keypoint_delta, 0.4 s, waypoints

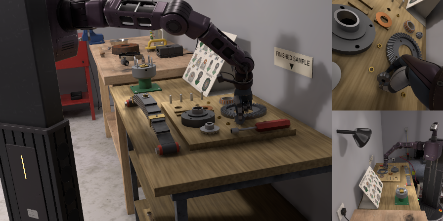R 222 473 1325, -3 92 -39, 8 39 92, 15, tips 13 20 105, 13 58 105, 5 37 63, -8 33 56, -18 32 50. Base. Camera 514, -2 31 95, 100 7 0

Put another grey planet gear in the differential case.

R500500500501504509499497491t500508500i500493500m501500500r500500500l501500499 B500500500
